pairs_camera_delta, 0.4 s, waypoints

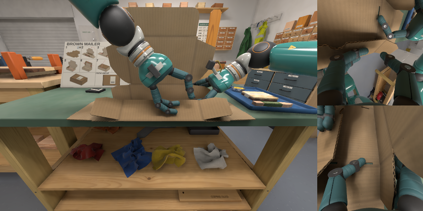R 124 -24 409, -74 52 43, 1 -63 78, 38, tips 0 -19 142, 12 37 147, -12 35 147. L 65 -11 307, 66 68 32, 75 -62 -22, 37, tips 0 33 146, 12 -12 141, -12 -31 147. Base. Head 0 24. Camera 1013, 0 -92 -40

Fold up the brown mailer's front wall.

R: position x=+1 y=+1 z=+6 rotation rx=-0.5 ry=+0.0 rz=+0.1 grip=+2 thumb thumb_x=+0 thumb_y=-9 thumb_z=+3 index index_x=+0 index_y=-6 index_z=+0 middle middle_x=+0 middle_y=-8 middle_z=-1 | L: position x=+1 y=+0 z=+5 rotation rx=-0.6 ry=+0.3 rz=-0.3 grip=+19 thumb thumb_x=+0 thumb_y=+0 thumb_z=+0 index index_x=+0 index_y=-39 index_z=+7 middle middle_x=+0 middle_y=+0 middle_z=+0 | base forward=+1 left=+0 turn_left=+0.0 | head pan=+0.0 tilt=-0.1
